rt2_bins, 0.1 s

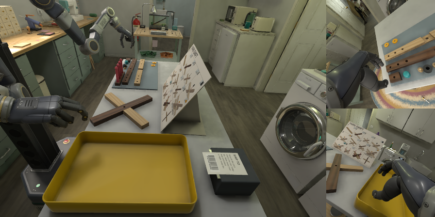R 387 -344 953, 38 36 -85, 88 14 45, 54, tips 15 12 124, 24 81 125, 6 81 125, -10 40 66, -21 39 59. L 384 561 929, 0 0 -100, -98 -20 0, 42, tips 15 -19 124, 24 -75 125, 6 -75 125, -10 -40 66, -22 -39 60. Base. Camera 632 -710 1276, 4 81 -58, 100 0 6

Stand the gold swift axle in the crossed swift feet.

0 128 128 128 128 128 128 113 128 128 128 128 128 128 128 128 128 128 128 128 128 128 128 130 129 132 128 128 130 144 128 128 128 128 128 128 128 128 128 128 128 128 128 128 128 128 128 128
